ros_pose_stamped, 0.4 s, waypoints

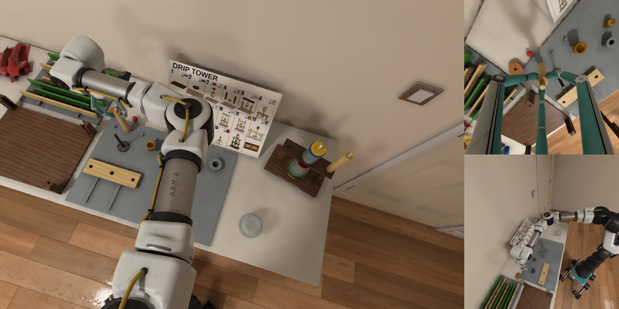R 626 -441 155, 0 0 -100, -67 75 0, 20, tips 0 -15 199, 14 8 199, -15 9 199. Base. Camera 44 -344 1001, 20 -33 -92, -69 -72 10
pose: {position: {x: 0.6256, y: -0.4411, z: 0.1547}, orientation: {x: -0.357, y: 0.934, z: 0.000, w: 0.000}}
gripper: {position: 0.0202}
thumb: {thumb_x: 0.0000, thumb_y: -0.0151, thumb_z: 0.1988}
index: {index_x: 0.0143, index_y: 0.0082, index_z: 0.1993}
middle: {middle_x: -0.0153, middle_y: 0.0091, middle_z: 0.1991}
base: {forward: 0.0000, left: 0.0000, turn_left: 0.000}

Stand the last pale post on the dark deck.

pose: {position: {x: 0.5044, y: -0.5311, z: 0.2060}, orientation: {x: -0.223, y: 0.975, z: 0.005, w: -0.001}}
gripper: {position: 0.0060}
thumb: {thumb_x: 0.0000, thumb_y: -0.0031, thumb_z: 0.1949}
index: {index_x: -0.0038, index_y: -0.0015, index_z: 0.1924}
middle: {middle_x: 0.0024, middle_y: 0.0000, middle_z: 0.1922}
base: {forward: -0.0001, left: -0.0001, turn_left: 0.000}
